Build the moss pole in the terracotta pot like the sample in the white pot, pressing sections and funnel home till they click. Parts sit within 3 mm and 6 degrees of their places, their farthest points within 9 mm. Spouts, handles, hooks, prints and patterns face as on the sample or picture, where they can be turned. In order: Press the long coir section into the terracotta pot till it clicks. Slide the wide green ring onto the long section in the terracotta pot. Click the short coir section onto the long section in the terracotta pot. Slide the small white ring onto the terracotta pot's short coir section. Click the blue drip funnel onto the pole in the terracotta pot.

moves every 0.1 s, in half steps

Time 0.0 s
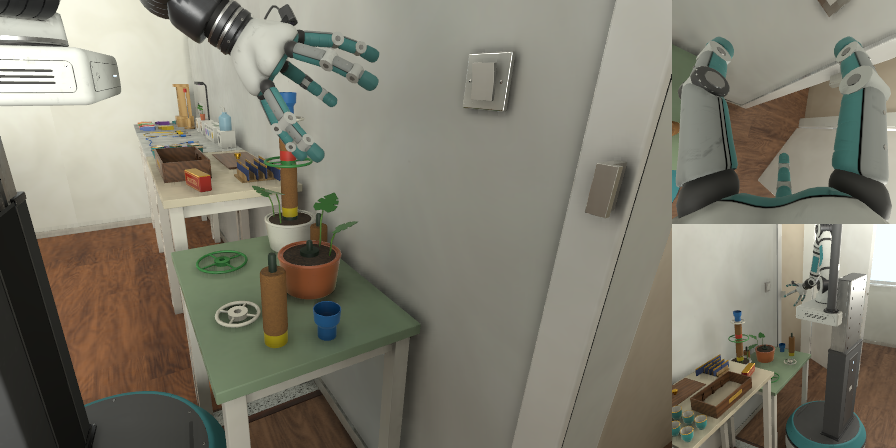C520 R501511391580559513511507401158t500410647i585472647m553573647r447573647l415472647e409384404

R500500503
Ri502499499l498499499
Ri510497495l490497495
Ri519494489l481494489
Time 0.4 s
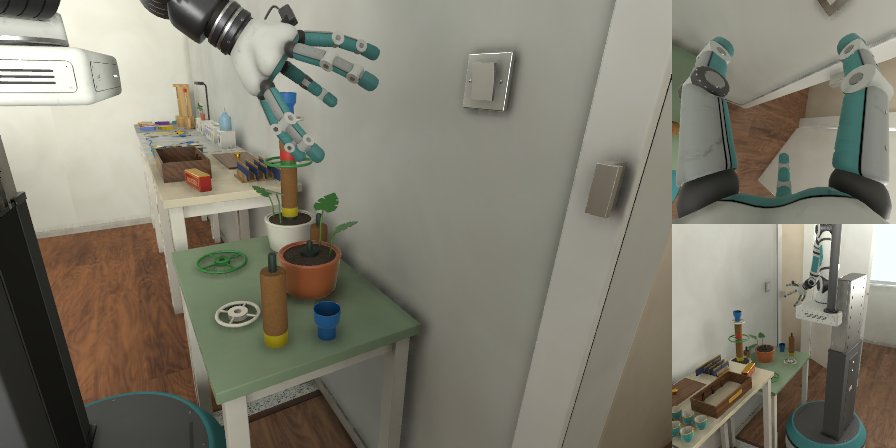C520 R501511391580559513511507401158t500410647i591470644m553573647r447573647l409470644e409384403

Ri518494489l482494489
Ri516495489l484495489
Ri512496491l488496491
hold
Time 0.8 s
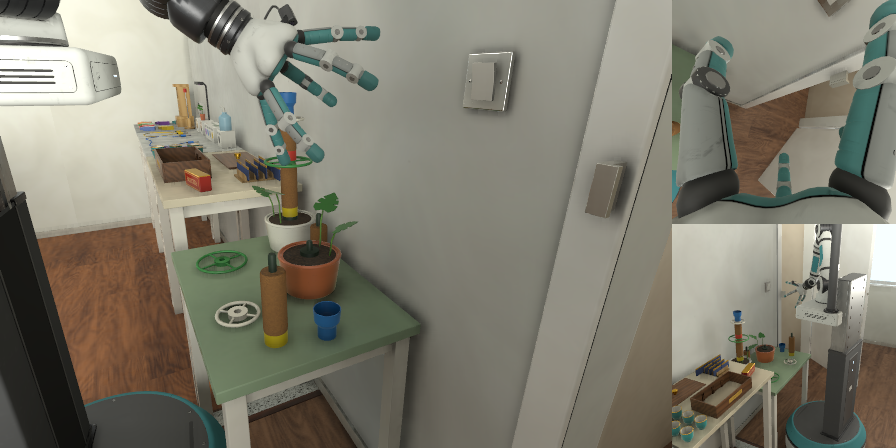C520 R501511391580559513511507401158t500410647i611464631m553573647r447573647l389464631e409384403

hold
hold
R495508503500498500500t500504500m498497500r502497500
R489520505500496500500t500507500m496494500r504494500
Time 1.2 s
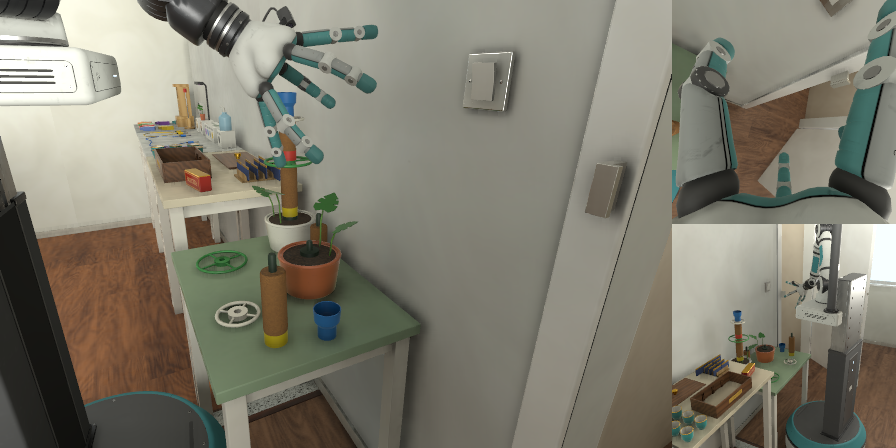C520 R500512391580559514512507401158t500412647i613463629m551571647r449571647l387463629e409384403

R477538509499494498500t500510500m494492500r506492500
R465554512499490498500t500510500m494492500r506492500
R454572515499486498500t500509500m494492500r506492500
R448582517499484498500t500507500m494492500r506492500
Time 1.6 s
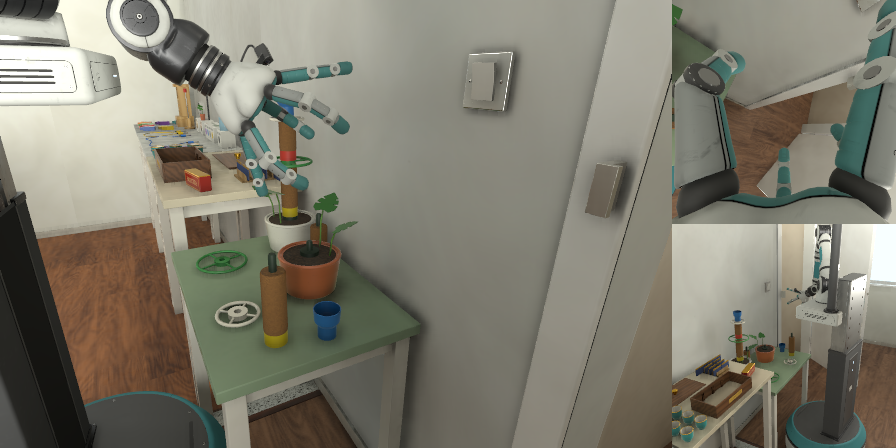C520 R492526394579558520521506402134t500425647i613463629m544560647r456560647l387463629e418390396

R445586519499484498500t500505500m494491500r506491500
R442584521498484497500t500505500m494491500r506491500
R437582522498486497500t500506500m498497500r502497500
R437582522499486498500t500507500m497497500r502497500
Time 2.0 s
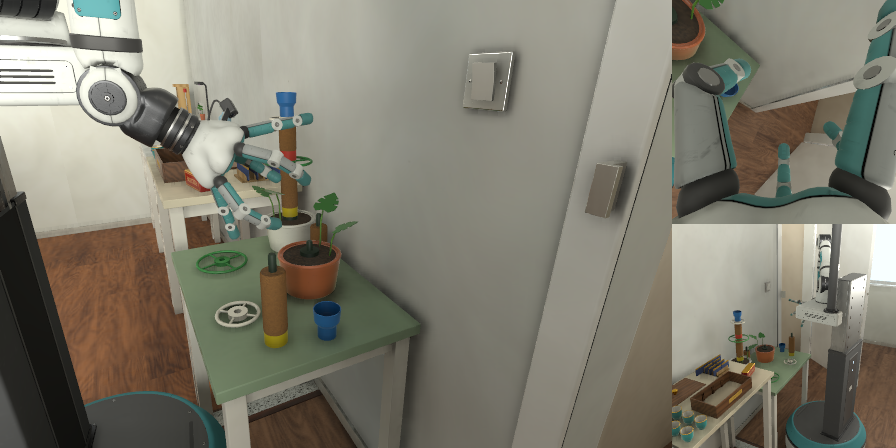C520 R478544398578556529532504405116t500432647i613463629m538552647r462552647l387463629e430405381

R438580524499486498500t500502500m498497500r502497500
R437578525498486497500t500517499i498501502m488484498r512484498l502501502
R438580526498486497500t500499500i500500499m499499500r501499500l500500499
R441578524496486498500t500499500i500500499l500500499
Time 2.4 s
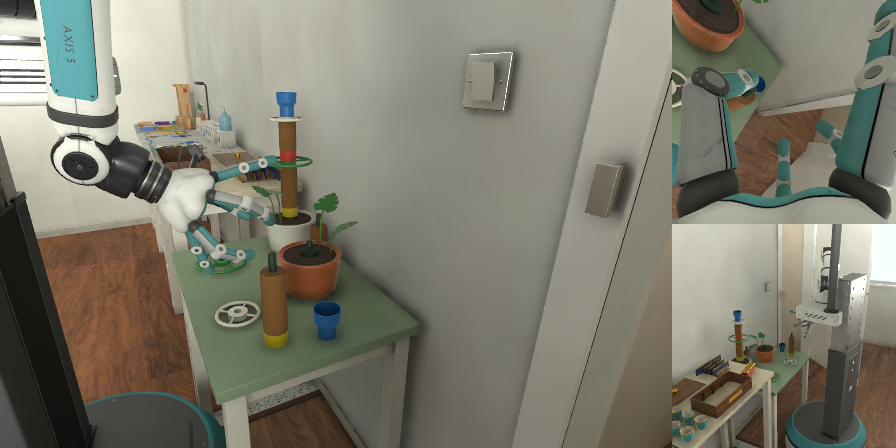C520 R464562404575555536542502409099t500440647i611464630m533545647r467545647l389464630e437427365

R450570523496488498500t500500499i501500499m503503500r498503500l499500499
R459558521497490500500t500501500m502503500r498503500
R471540515498492501500
R484524509500496500500t500498500
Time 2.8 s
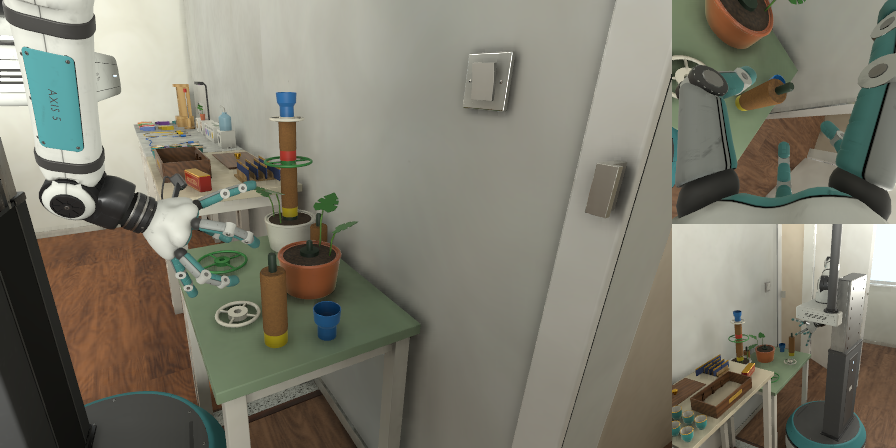C520 R456573407574554540548500412106t500439647i613464629m536549647r464549647l387464629e436444355

R493512505500498500500
hold
hold
hold
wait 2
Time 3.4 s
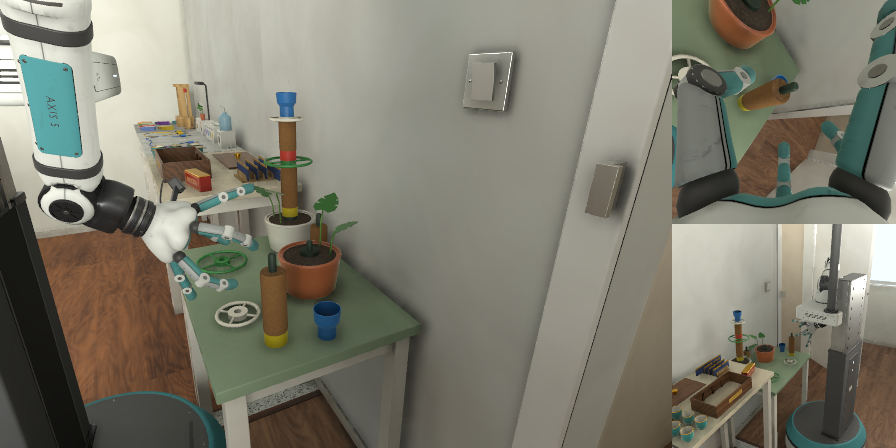C520 R456574407573554541549500413107t500438646i613464629m536550647r464550647l387464629e435446354

R502500503
hold
hold
R500500503
hold
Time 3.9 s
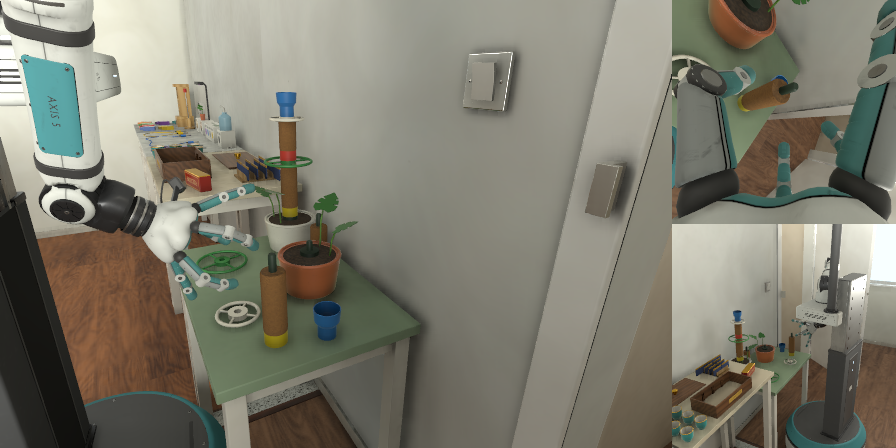C520 R456574408573554541549500413107t500438646i613464629m536550647r464550647l387464629e436446355

R505506507t500504500m498497500r502498500
R514516510t500507500m496495500r504495500
R526532516t500510500m494492500r506492500
R538552522t500511500m494491500r506491500
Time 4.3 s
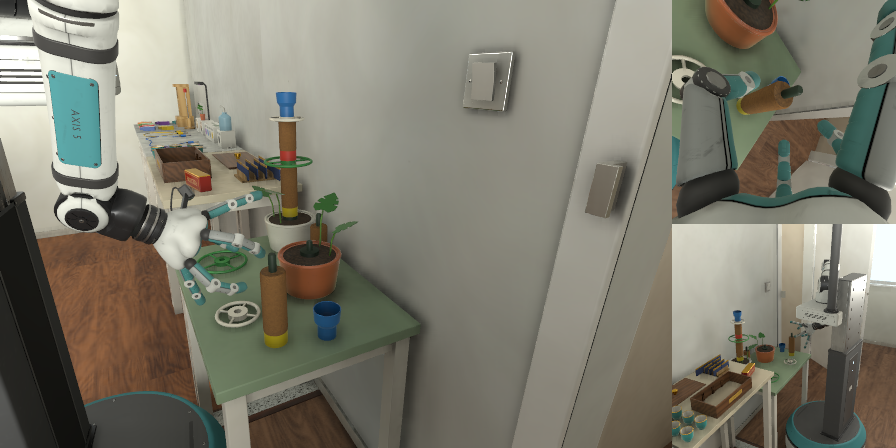C520 R460579410573554541549500413092t500446647i613464629m532544647r468544647l387464629e440449358

R547564528t500511500m493491500r507491500
R547564528t500511500m493490500r507490500
R539552524t500511500m493490500r507490500
R526536516t500511500m493490500r507490500
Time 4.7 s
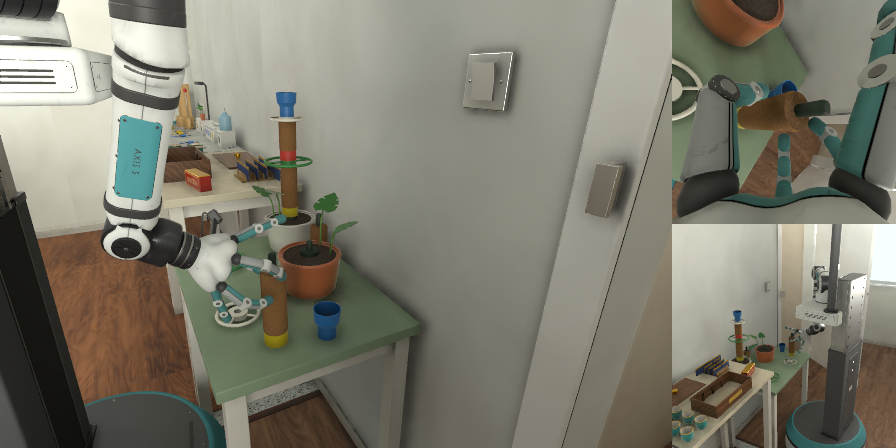C520 R470592415573554541549500413064t500460647i613464629m524533647r476533647l387464629e452462371

R514520510t500511500m493491500r507491500
R506508505t500511500m493490500r507491500
R502502503t500503500m499498499r501498499
Rt500517491i497501503m490486492r509486492l503501503
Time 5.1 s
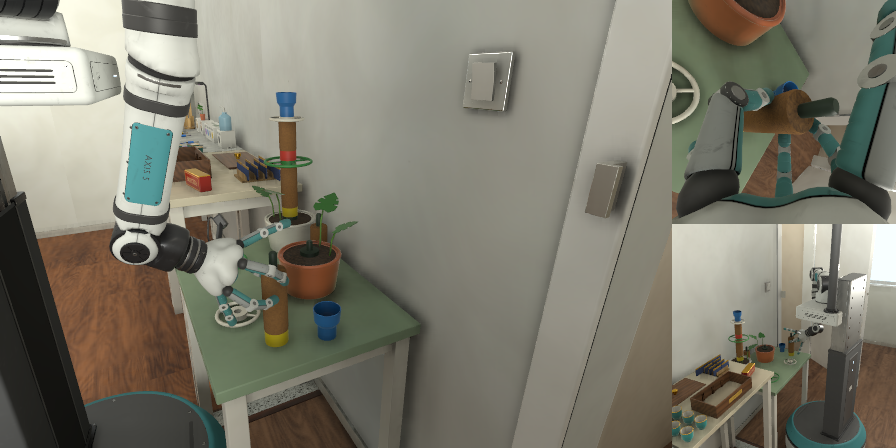C520 R471594416573554541549500413050t500467647i613464629m520527648r481527647l388464629e454464374

Rt500533479i494502505m481474482r518474483l506502505
Rt500542468i494502505m477467474r523467474l506502505
Rt500540469i494502505l506502505
Rt500540470i494502505m478466474r523465473l506502505
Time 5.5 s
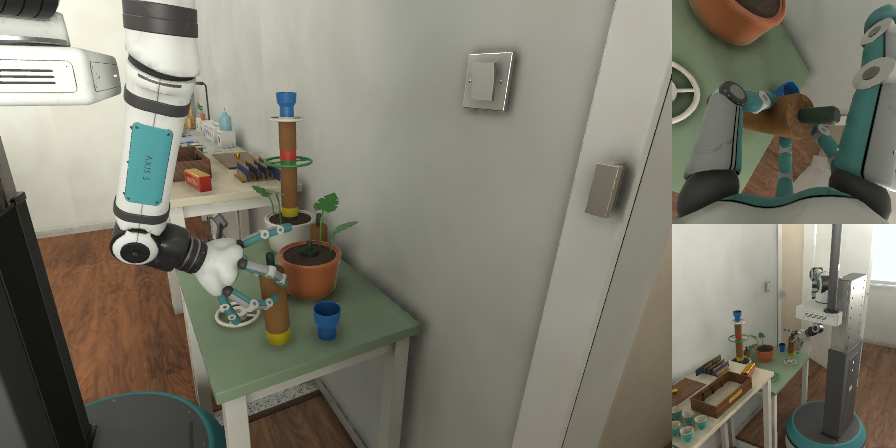C520 R471594416573555541549500413046t500471644i606466635m516527646r483528646l394466635e454464374

Rt500539471i494502505m479465474l506502505
R500496503t500538472i494502504m480464474l506502504
R500492503i494502504r521464473l506502504
R500480507500498500500i494502504l506502504
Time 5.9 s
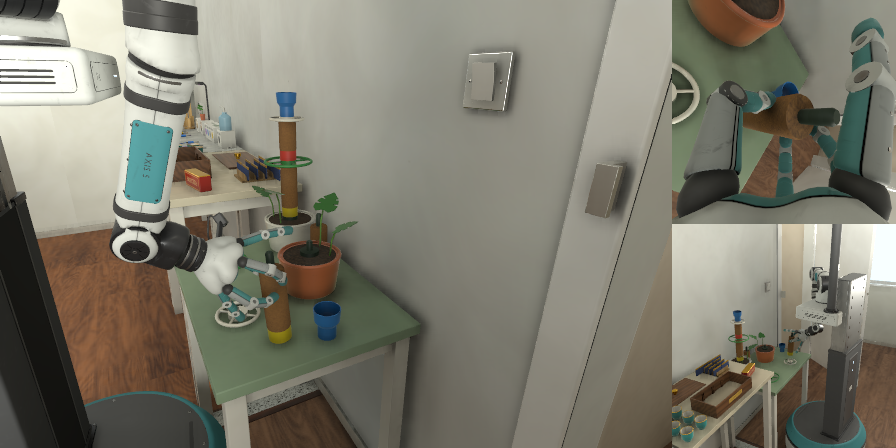C520 R471593416573554541549500413046t500471644i598468640m516527646r483527646l402468640e454463374

R497464517500494500500i494502504r520464474l506502504
R496448532498490501500
R500434549498484501500
R506428564498480501500
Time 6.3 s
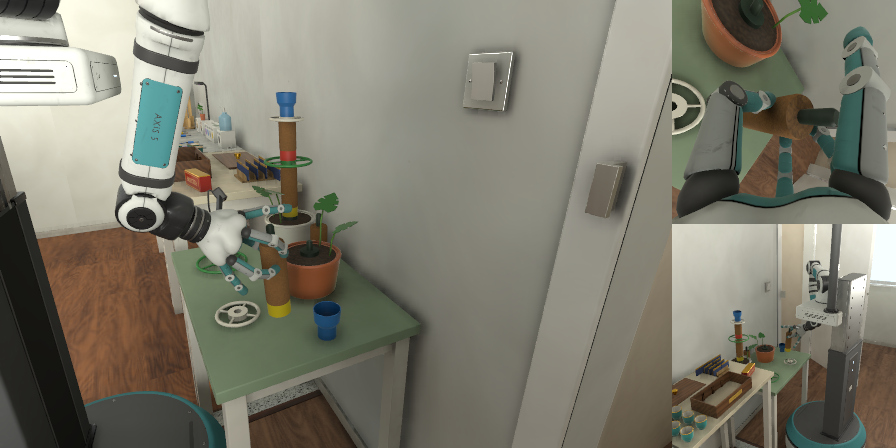C520 R471580424568556547557500418046t500471644i593470644m516527646r483527646l407470644e456451380

R512428572498478501500m481463474
R518430578498478501500
R524432580498478501500
R527438584497476502500i500500499m482463474r519463473l500500499
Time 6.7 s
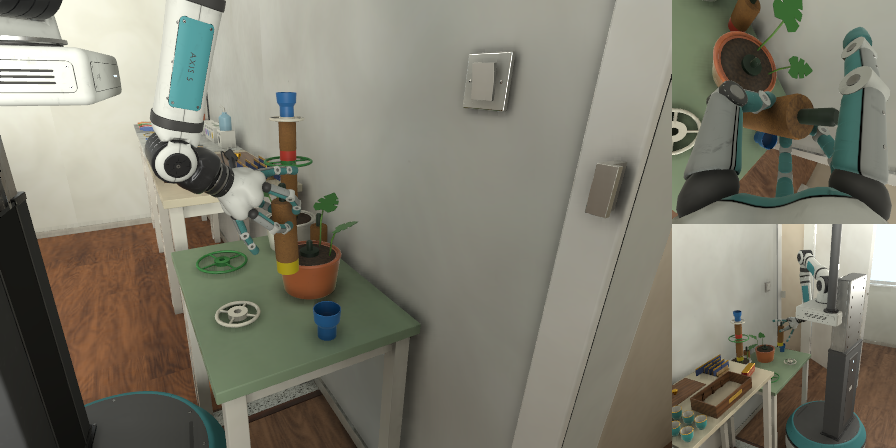C520 R475565442559558557570499429046t500471644i593470644m516527646r483527646l407470644e457432400

R529446587498476504500
R530458589500476503500i499500500l501500500
R531472590498478501500i496501501l504501501
R529488580498480501500
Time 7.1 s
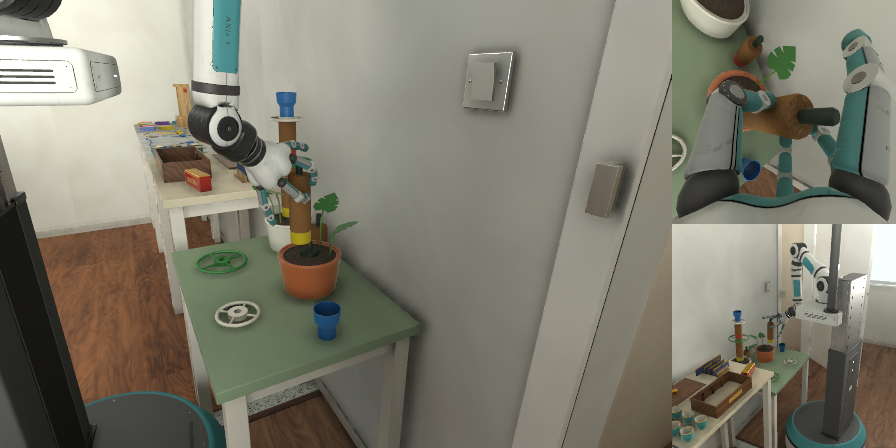C520 R481557462547560565581500442046t500471644i590471644m517527646r483527646l410471644e453419420

R524502566500482500500
R516510547500488500500
R508512526500494500500
R504510512m483463474r518463473
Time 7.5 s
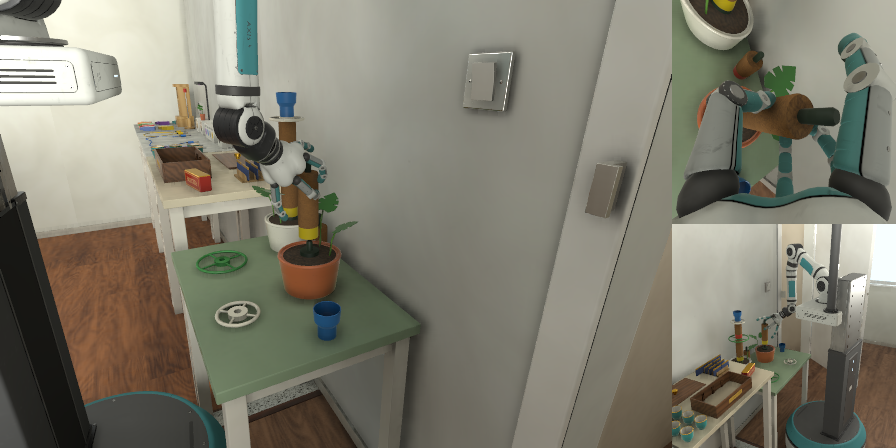C520 R484559470541560568586500448046t500471644i588471645m517527646r483527646l412471645e453420427

hold
R500502503
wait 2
Rr517463474
hold
R498500501
Rt500539473m484462475
R497500500
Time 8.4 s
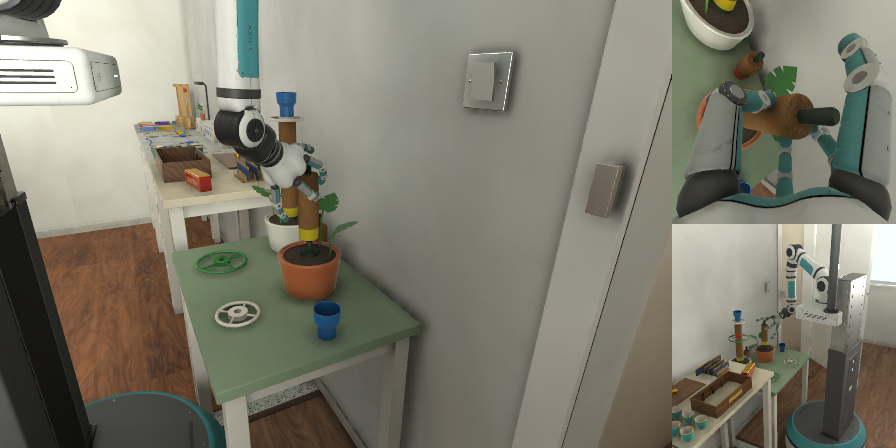C520 R484560470541560569586500448046t500471645i588471645m517527646r483527646l412471645e453421427

hold
R497500502
Rt500539472m484463475r515463474
hold
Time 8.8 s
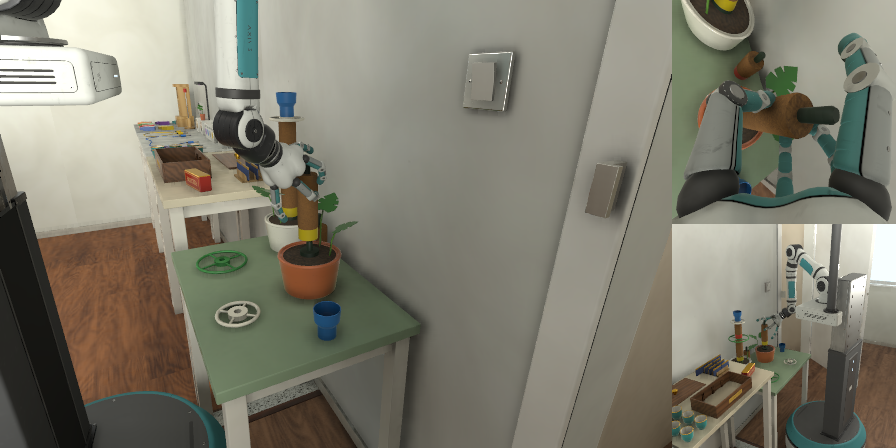C520 R484560470541560569586500448046t500470645i588471645m517526646r484527646l412471645e453421427

hold
R502504499498498501500
R503508498
R502508499497500500500
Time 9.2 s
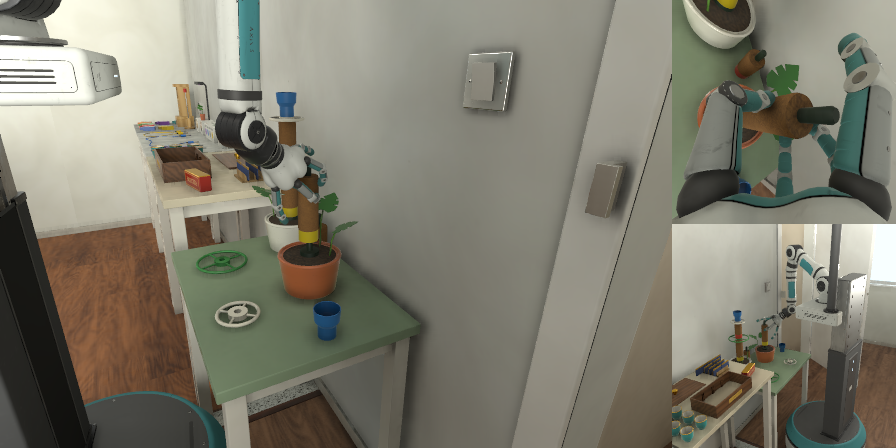C520 R485561470541561568586500449046t500470645i588471645m517526646r483526646l412471645e454422427

R500510500
R498510501m486463475
R498510501
R498512501r514463474
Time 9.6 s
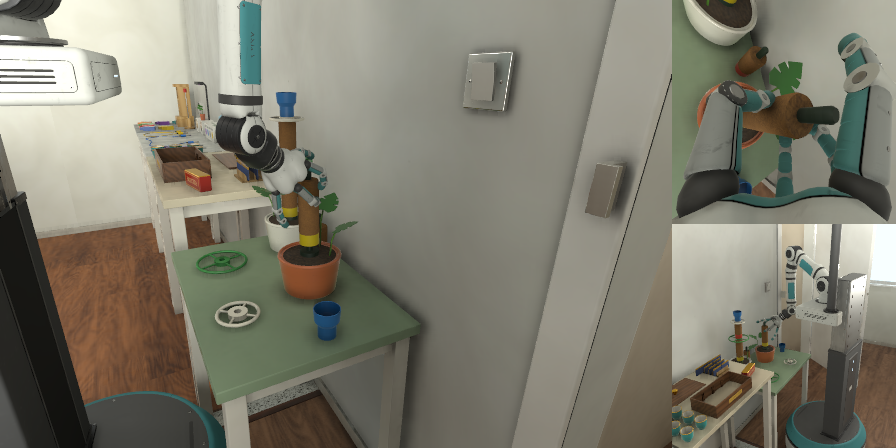C520 R485564470541561568586499449045t500470645i588471645m517526646r484526646l412471645e455424427

R500512503
R500510503
R498510501
R498510501m486463476r513462475
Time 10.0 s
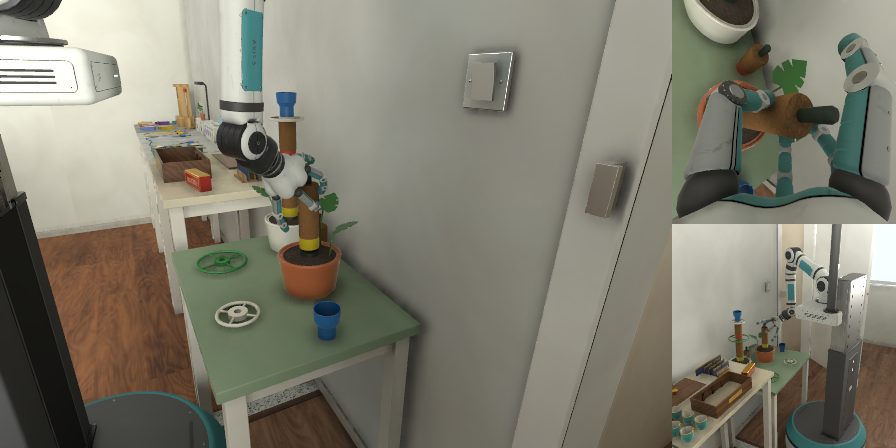C520 R485566470541561568586499449045t500470645i588471645m517526646r483526646l412471645e456426428

R498510501
R498510501
R498510501
R498510501
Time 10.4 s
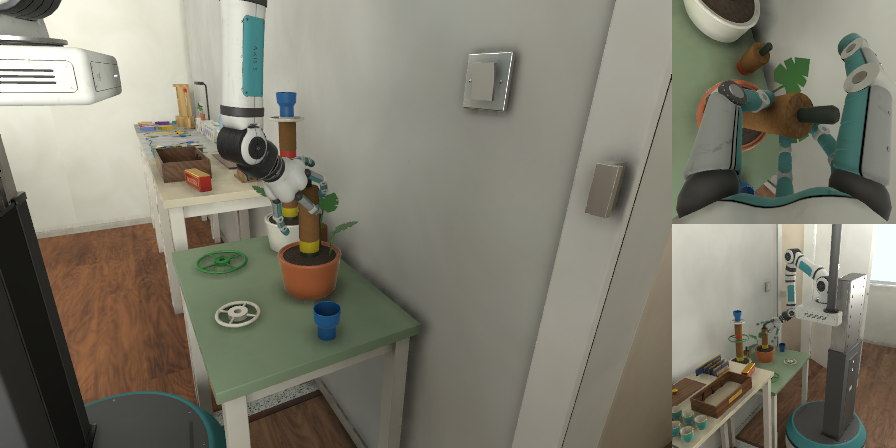C520 R485568470541561568586499449045t500470645i588471645m518525646r484526646l412471645e457428427

R497514502
R497518502
R500522503t500541470m476468475r520467475
R496524505
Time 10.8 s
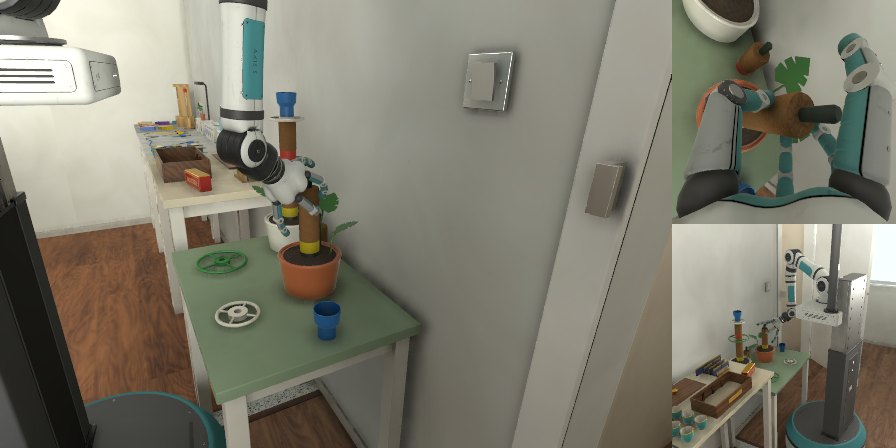C520 R485569470541560568586500449045t500470645i588471645m518526646r485527645l412471645e458429427

R500500503498500501500
hold
R500502503
hold
hold
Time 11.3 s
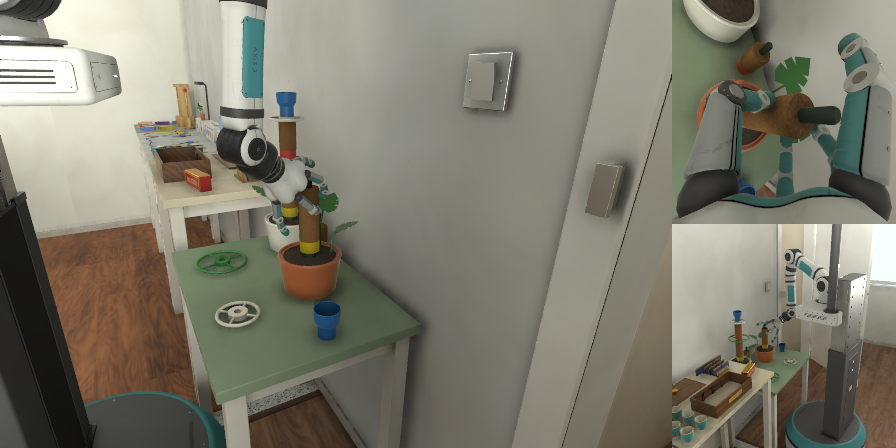C520 R485568470541561568586499448045t500471644i588471645m517527646r485527646l412471645e457429427

hold
R498500504
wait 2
R497496502
R497492502m479466474r521466474
hold
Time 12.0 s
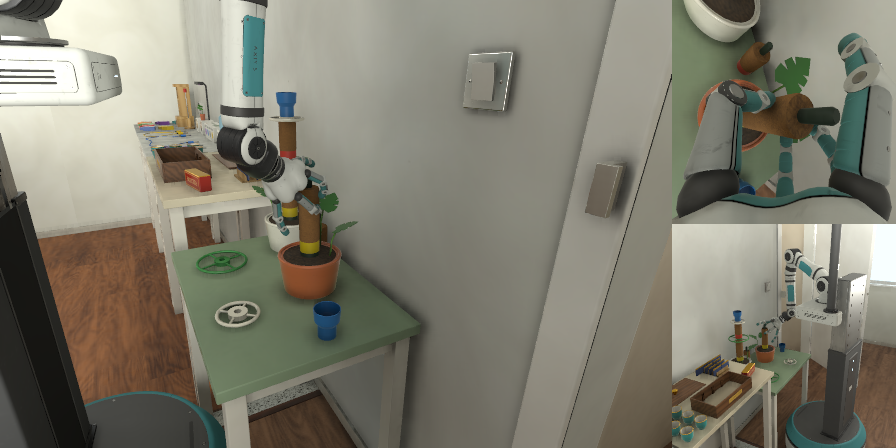C520 R485568470541561568586499449045t500471644i588471645m517527646r484527646l412471645e457428428

hold
R497492502t500522488m488481490r512481489
Rt500499500m500499500r500499500
Rm501500500r500501500
R500492503m501500500
Rt500500499r501500500
